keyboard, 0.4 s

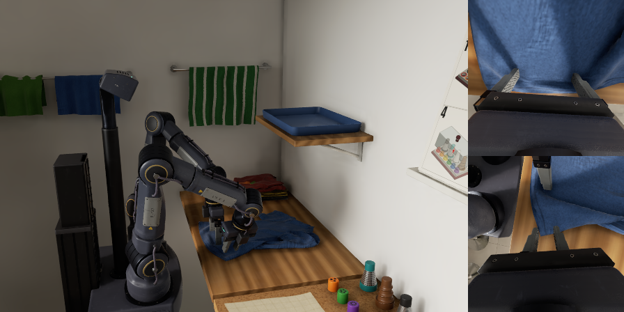R -18 683 1305, -28 87 41, 88 7 46, 30. L -76 715 1467, 0 100 0, 23 0 -97, 110. Base. Camera 729, 0 27 96, 100 1 0

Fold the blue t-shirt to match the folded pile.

R> a3 f21 w7 i4 q6 l1
